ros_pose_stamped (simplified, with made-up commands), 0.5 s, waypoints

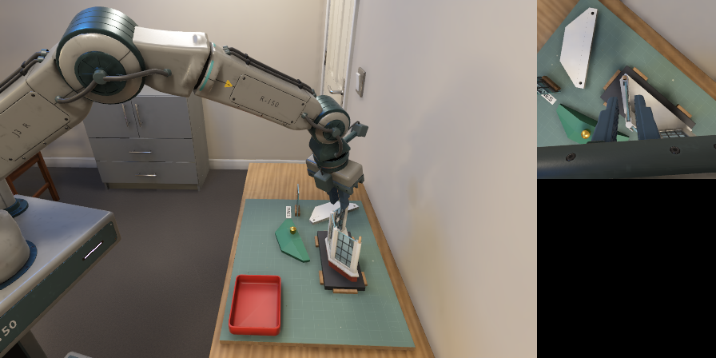R 676 351 148, 18 29 -94, 85 -52 0, 18. Camera 687 -264 554, -24 83 -51, 96 27 -1
pose: {position: {x: 0.6759, y: 0.3507, z: 0.1483}, orientation: {x: -0.859, y: -0.481, z: -0.153, w: 0.085}}
gripper: {position: 0.0181}

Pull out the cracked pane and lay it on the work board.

pose: {position: {x: 0.6777, y: 0.3533, z: 0.1238}, orientation: {x: -0.859, y: -0.480, z: -0.154, w: 0.085}}
